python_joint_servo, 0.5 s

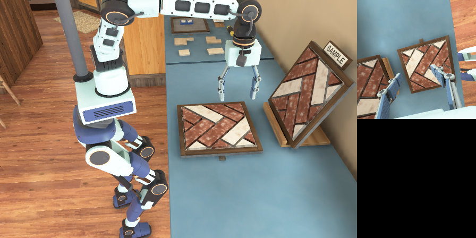R joints -94 -41 -112 82 -38 82 89, 406 -374 1059, 1 0 -100, -96 29 -1, 90. Torso joints 321. Base. Camera -28 -1061 1609, 24 74 -63, 94 -33 -3
arm.servo_j([-1.637, -0.718, -1.948, 1.427, -0.667, 1.432, 1.545])
arm.gripper.move(0.090)
torso.move(0.321)
base.move(0.000, 0.000, 0.000)

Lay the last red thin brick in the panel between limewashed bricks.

arm.servo_j([-1.633, -0.717, -1.946, 1.432, -0.663, 1.435, 1.545])
